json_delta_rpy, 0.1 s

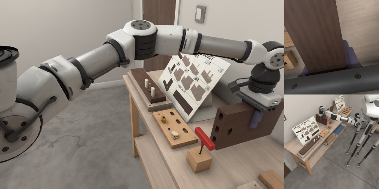R 835 -224 130, 0 0 -100, 42 91 0, 40. Base. Camera 274 -323 507, 57 64 -52, 74 -67 -2

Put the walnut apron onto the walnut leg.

{"arm": {"position": {"x": 0.3, "y": -0.1, "z": 19.1}, "grip": 0.26}}
